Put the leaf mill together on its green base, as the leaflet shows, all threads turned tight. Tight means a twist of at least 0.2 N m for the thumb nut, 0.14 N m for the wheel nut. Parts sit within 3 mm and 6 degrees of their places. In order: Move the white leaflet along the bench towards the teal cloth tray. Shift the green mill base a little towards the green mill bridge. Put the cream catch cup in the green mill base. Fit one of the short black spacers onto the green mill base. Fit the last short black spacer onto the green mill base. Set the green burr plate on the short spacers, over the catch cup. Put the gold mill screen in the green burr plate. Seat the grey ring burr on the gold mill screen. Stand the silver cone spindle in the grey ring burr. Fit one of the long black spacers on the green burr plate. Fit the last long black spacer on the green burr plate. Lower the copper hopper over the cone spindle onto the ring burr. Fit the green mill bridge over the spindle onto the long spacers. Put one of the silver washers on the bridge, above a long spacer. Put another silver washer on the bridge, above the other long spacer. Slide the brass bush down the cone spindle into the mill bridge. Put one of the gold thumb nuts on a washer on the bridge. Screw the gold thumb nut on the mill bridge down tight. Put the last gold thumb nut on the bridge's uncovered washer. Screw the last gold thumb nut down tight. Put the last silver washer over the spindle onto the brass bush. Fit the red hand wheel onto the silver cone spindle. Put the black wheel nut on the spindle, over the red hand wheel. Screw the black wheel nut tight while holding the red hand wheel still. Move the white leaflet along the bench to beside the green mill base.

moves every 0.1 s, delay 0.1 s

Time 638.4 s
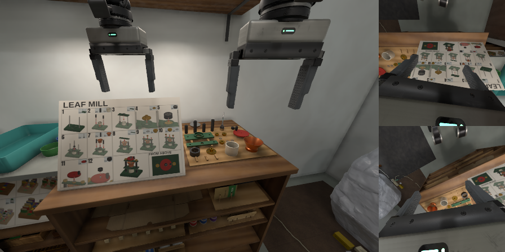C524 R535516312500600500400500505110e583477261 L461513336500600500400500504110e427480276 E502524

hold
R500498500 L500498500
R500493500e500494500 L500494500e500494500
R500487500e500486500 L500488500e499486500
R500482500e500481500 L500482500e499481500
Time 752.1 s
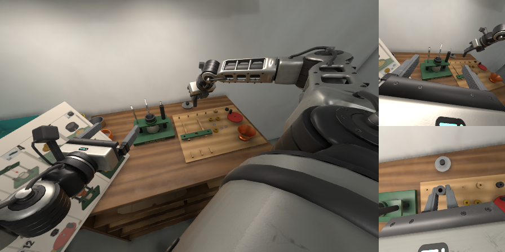C544 R505588395477582553592500539018e580530332 L448565319510517598599500490106e389539220 E456544

R464468478
R464470478499498500500
R464469478499497500500
R464469478500497500500
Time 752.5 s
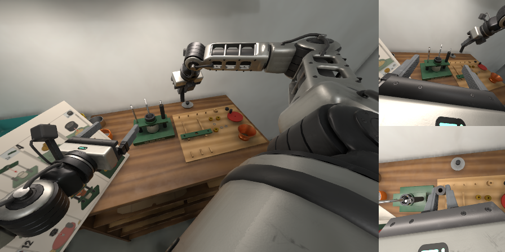C544 R489573385476582552591500542018e572525337 L448565319510517598599500490106e389538220 E456544

R463472477500497500500
R463475477500497500500e469482508
R462481477500497500500
R461486476500498500500
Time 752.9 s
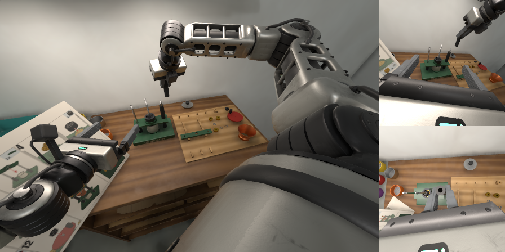C544 R473560375473582551588500547018e559518341 L448565319510517598599500490106e389538220 E456544

R459493475500497500500
R458499474500497500500
R459504476500497501500e460492500
R461509479500497500500
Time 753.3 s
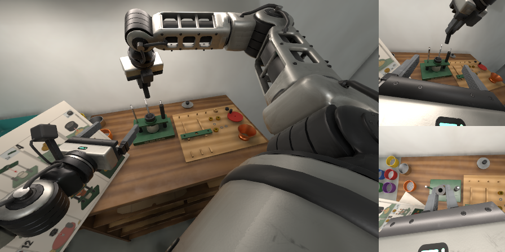C544 R452557363471582550586500551018e538512343 L448564319510517598599500490106e389538220 E456544

R469511487
R481513499500499501500
R492510505
R498505504
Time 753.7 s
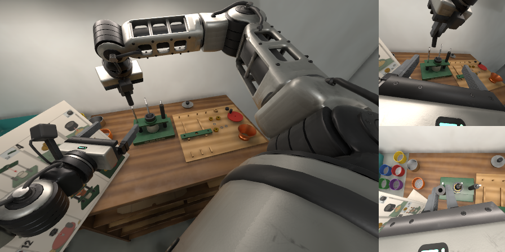C544 R441561359470582549585500552018e529513343 L448564319510517598599499490106e389538220 E456544

hold
hold
hold
R499500503
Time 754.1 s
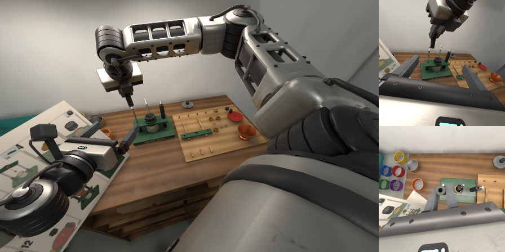C544 R441563360470582549585500553018e529514343 L448564319510517598599500490106e389538220 E456544

R496501507
R493503511
R492504512
R495506509500500500500
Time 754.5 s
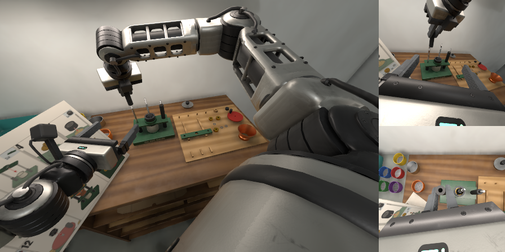C544 R439563363470582549585500553018e527514343 L448564319510517598599500490106e389538220 E456544

R498507504
R499506501
R500505500
hold
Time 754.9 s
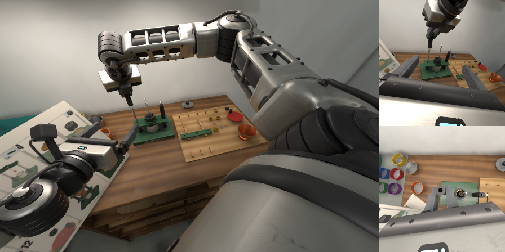C544 R438566365470582549585500553018e526516343 L448564319510517598599500490106e389538220 E456544

hold
hold
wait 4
R500506500
R500514500
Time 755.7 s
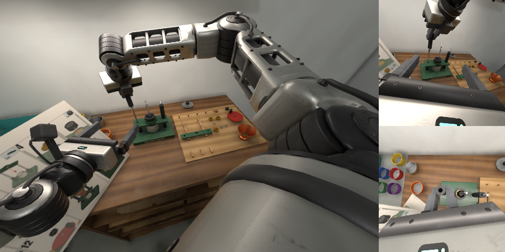C544 R438567365470582549585500553018e526516343 L448564319510517598599500490106e389538220 E456544

R500524500
R500531499
R500535499
R500534499e495510500
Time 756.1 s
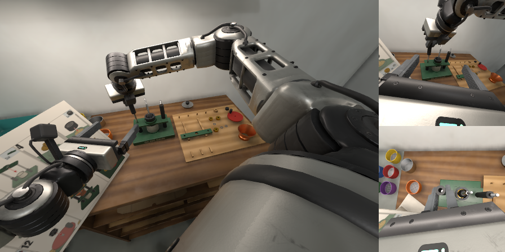C544 R438578365470582549585500553018e526521344 L448564319510517598599500490106e389538220 E456544

R501529500e495508500
R500522500e496509500
R500514500e497507500
R501508500e498504500
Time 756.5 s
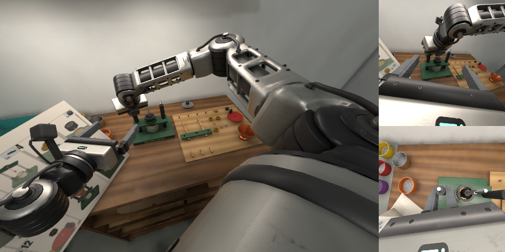C544 R437590365470582549585500553018e524525344 L448564319510517598599500490106e389538220 E456544

Re499501500
R500501500500500500511
hold
hold
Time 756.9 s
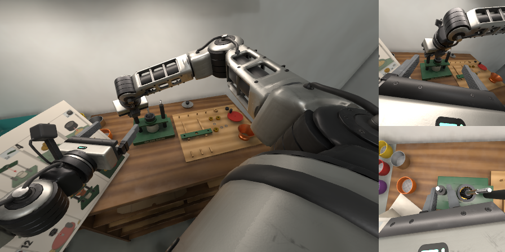C544 R438591365470582549585500553029e524526344 L448564319510517598599500490106e389538220 E456544

hold
R501499499
R503494495
R506487491
R511481486
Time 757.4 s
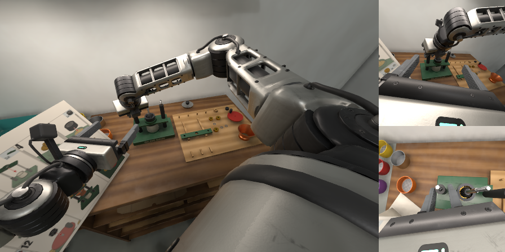C544 R438590364470582549585500553029e524526344 L448564319510517598599500490106e389538220 E456544

R516478483
R524482486499502499500
R531489492499504499540
R539498498499506500540
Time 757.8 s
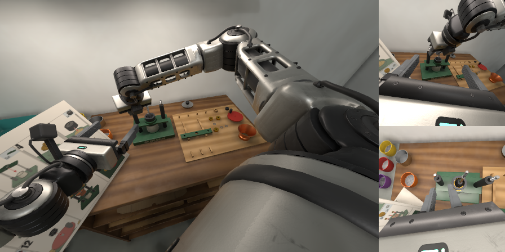C544 R446581358470582549586500552029e531522345 L448564319510517598599500490106e389538220 E456544

R546505503499506500540
R550509505499507499540
R552510506499508499532e542503494
R552511507499508499500
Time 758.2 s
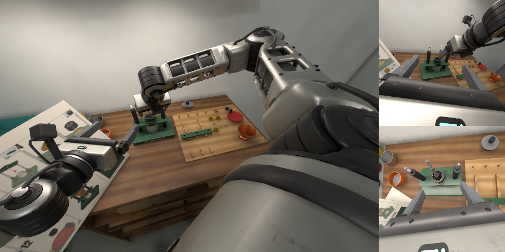C544 R465582358475583550590500544101e548523344 L448564319510517598599500490106e389538220 E456544

R552511507499507499500
R552511507499507499500
R552510507499508499500
R552510506499508499500
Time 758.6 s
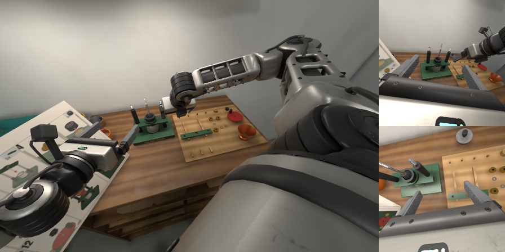C544 R491588362483584552595500532103e573528336 L448565319510517598599499490106e389538220 E456544

R552510506499508499500
R552510507499508500500
R552511507499507500500
R552510504499507499500
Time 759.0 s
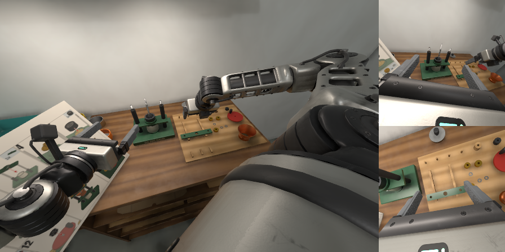C544 R511592364488585552598500521103e588531326 L448565319510517598599499490106e389538220 E456544

R552510502499508499500e530509461
R551510499499508500500e528509458
R550510495499507500500e525507456
R550510491499507499500e522503455
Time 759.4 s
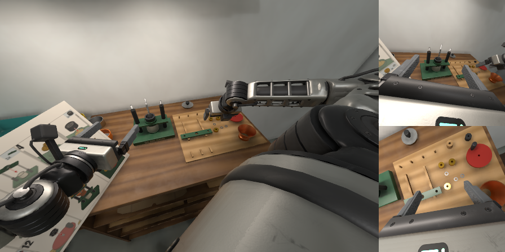C544 R534597365494585552599500510103e602535308 L448565319510517598599500490106e389538220 E456544

R550510488499508500500e518500454
R549510484499508500500e515499452
R547509483499507500500e511498453
R538507485499506500500
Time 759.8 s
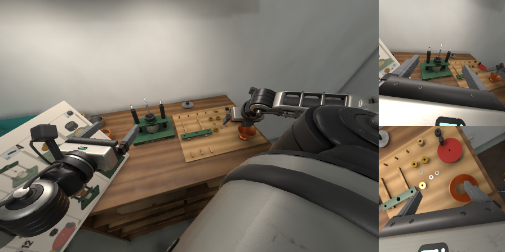C544 R556601360500586551600500499103e610536288 L448565319510517598599499490106e389538220 E456544

R527506489499504500500
R514503494
R504501498500501499500
R500500500
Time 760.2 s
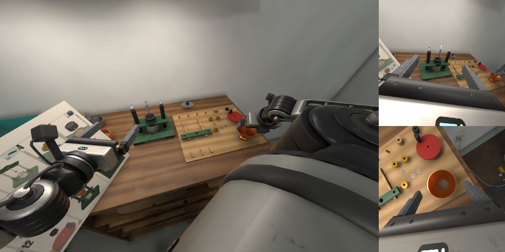C544 R569603355503587550600500493103e612534276 L448565319510517598599500490106e389538220 E456544

hold
R500501501
R500506503
R499512505
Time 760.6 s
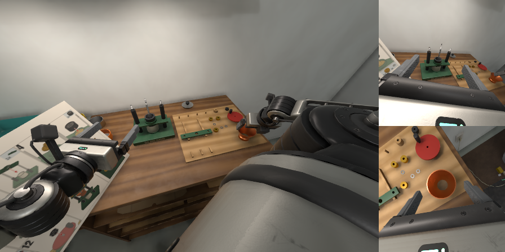C544 R569604355504587550600499492103e612534277 L448565319510517598599500490106e389538220 E456544

R499517508
R499520510
R499516508
R500509505
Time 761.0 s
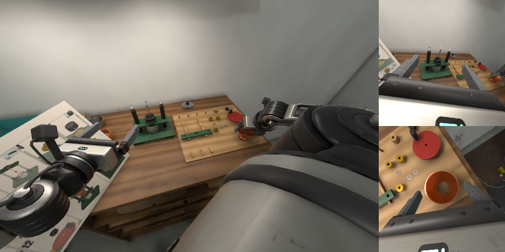C544 R568611358504587550600500492103e611536281 L448565319510517598599500490106e389538220 E456544

R500504502
hold
hold
R500500500500500500460
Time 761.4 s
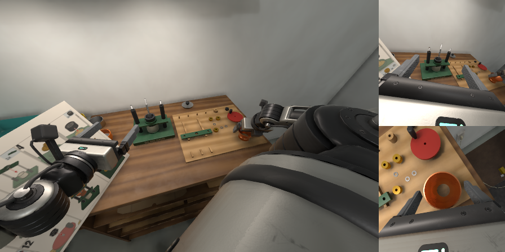C544 R568613359504587550600500492103e611537283 L448565319510517598599500490106e389538220 E456544

R500500500500500500460
R500500500500500500460
R500500500500500500490
R500498500500500500490
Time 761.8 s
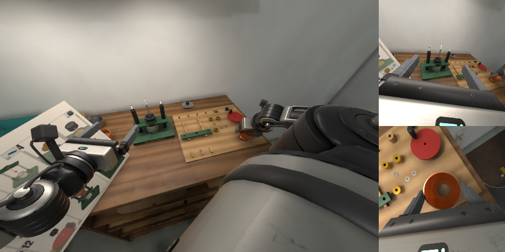C544 R568613360504587550600500492084e611537283 L448565319510517598599500490106e389538220 E456544

R499491500500499500490
R496482500500498500500e501497495
R483477501500494500500e501497500
R470475503500489500500
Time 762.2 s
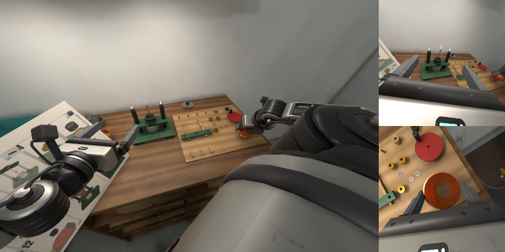C544 R565607360502587550600500497084e611536283 L448565319510517598599500490106e389538220 E456544

R460477505500485500500
R454478505500482500500
R453478505500482500500
R452478505500482501500
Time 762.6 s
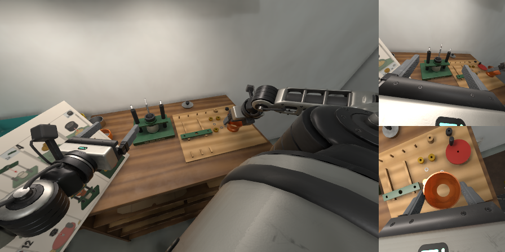C544 R549598361491587549598499519084e610534290 L448565319510517598599500490106e389538220 E456544

R453478504500481501500e489500529
R453478504500481500500e485502532
R453478504500482500500
R453478505501482500500
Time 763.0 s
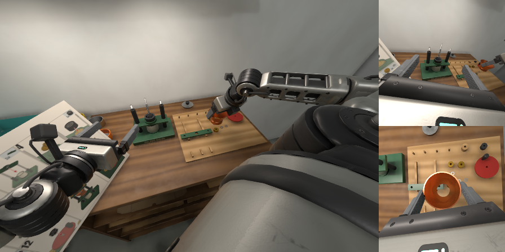C544 R528588363478587544589500546084e605534304 L448564319510517598599500490106e389538220 E456544

R453479504501482501500
R453478504500482501500
R453478503500482500500
R454478503500482500500
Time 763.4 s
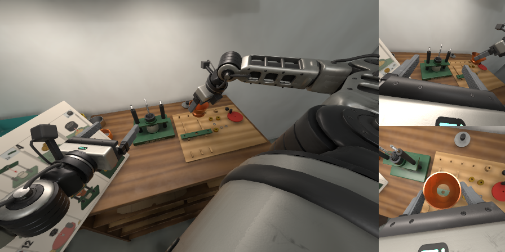C544 R504578365465587535570500571084e592531322 L448565319510517598599500490106e389538220 E456544

R454478503500482501500
R454478503501482501500
R454478503501482500500
R454478503500482500500e462487522
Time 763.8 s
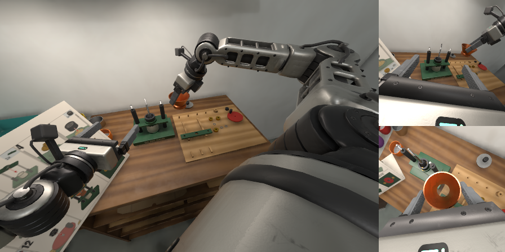C544 R486569366457587526551500586084e581528332 L448565319510517598599500490106e389538220 E456544

R454478503500482500500
R455478503501482501500
R456479503500482501500
R459482503500484500500
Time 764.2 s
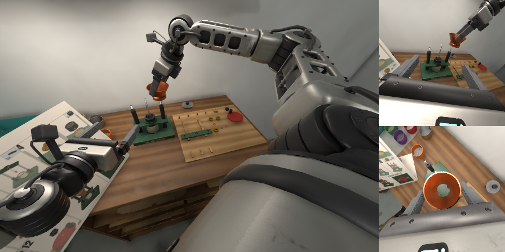C544 R466560368452587512525500597084e563523340 L448565319510517598599500490106e389538220 E456544

R467491502501487500500
R477501501501491501500
R488510501500495501500
R496514500
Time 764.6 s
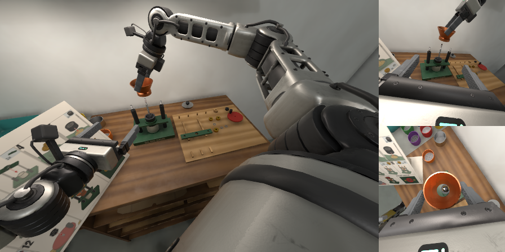C544 R453558368450587504508500600084e549521344 L448565319510517598599499490106e389538220 E456544

R500509500
hold
hold
hold
R500508500
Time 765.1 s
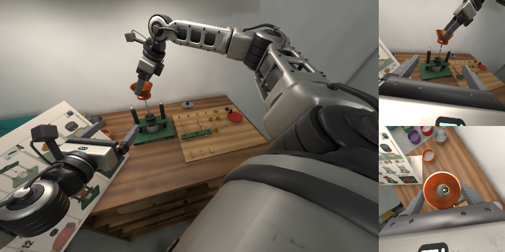C544 R452561368450587503507500600084e548523344 L448565319510517598599500490106e389538220 E456544

R500517500
R500526500501500500500
R500532499503500500500e503507500
R500536497506500499500e502505500
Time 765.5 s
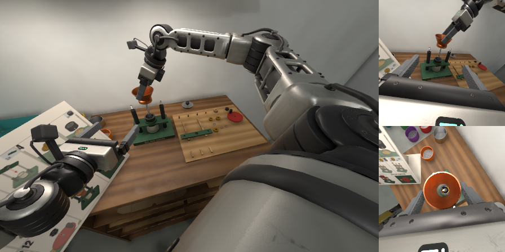C544 R452568368450587504507499600084e548525344 L448565319510517598599500490106e389538220 E456544

R500535496509500499500e503508500
R501531495509500500500e503509500
R501525496507500500500
R500516498504500500500
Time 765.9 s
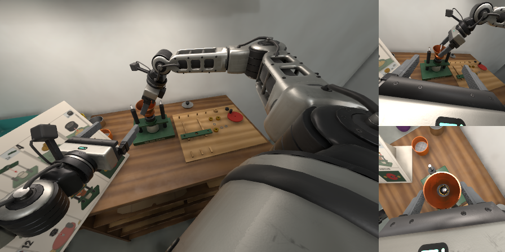C544 R452583367451586514507488599084e550528344 L448565319510517598599500490106e389538220 E456544

R500508500
hold
R501500502
R500500503
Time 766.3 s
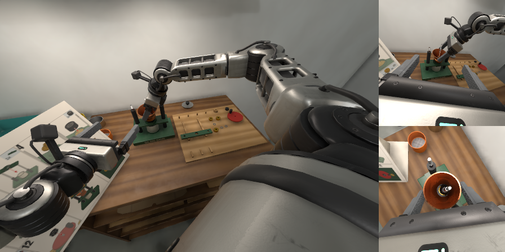C544 R452588367451585517507484599084e550530344 L448565319510517598599500490106e389538220 E456544

R500500503
R501500502498500499500
R501500503495500500500
R500500504493501501500
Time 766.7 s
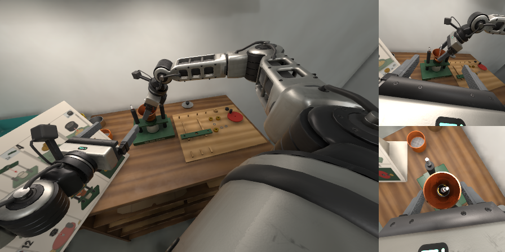C544 R453588368451586515507486599084e549530344 L448565319510517598599499490106e389538220 E456544

R500500503492501501500
R500500502493500500500
R500500501495500500500
hold
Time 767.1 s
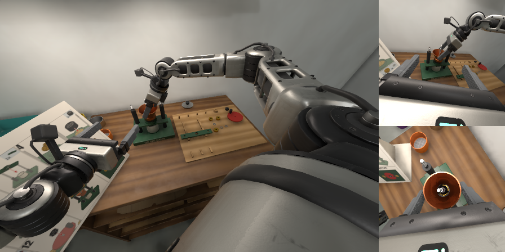C544 R453589369451587505507498600084e548531345 L448565319510517598599500490106e389538220 E456544

R499500499
hold
hold
hold
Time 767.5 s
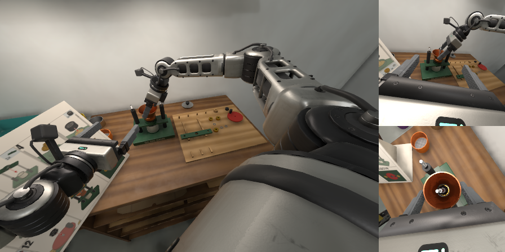C544 R452589369451587504507500600084e548531345 L448565319510517598599500490106e389538220 E456544

R500501500
R500503500
hold
R500501499500500500510
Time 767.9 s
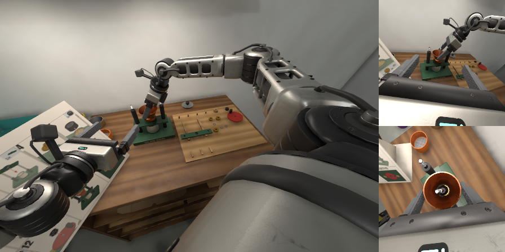C544 R452590369451587504507500600084e548532345 L448565319510517598599500490106e389538220 E456544

hold
hold
hold
R501500500
R507496500
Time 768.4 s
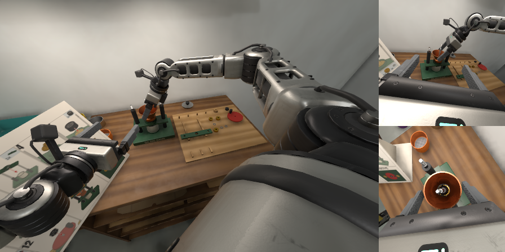C544 R452590368451587504507500600094e548532345 L448565319510517598599500490106e389538220 E456544

R515492499
R523486498
R530483498
R534483497500499499500
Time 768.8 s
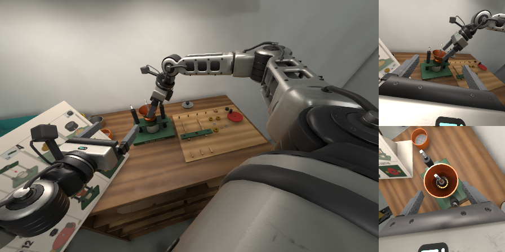C544 R460585368450587504508500600094e554531344 L448565319510517598599499490106e389538220 E456544

R536486496500497498460
R540493495499494494460
R544503494499491490460
R542518493500489490488
